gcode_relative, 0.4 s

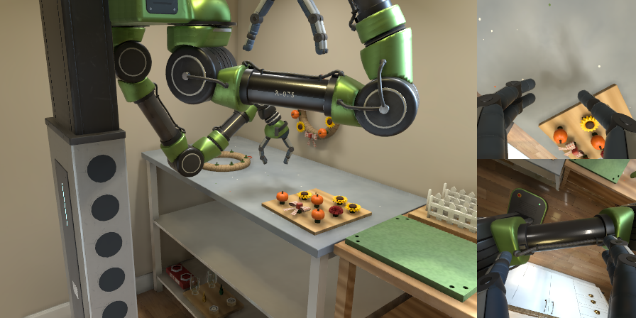R 173 -375 1350, -1 1 -100, 48 -88 -1, 126, tips 0 -75 146, 12 74 147, -12 74 147. L 604 139 914, 0 1 -100, 76 -65 -1, 60, tips 0 40 146, 12 -38 147, -12 -38 147. Base. Camera -362 -985 1371, 55 78 -30, 82 -58 1

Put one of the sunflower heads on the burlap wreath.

T2 G91 G1 X-2.6 Y-98.5 Z-4.3 A0.1 B-0.2 C-5.9 S60.8
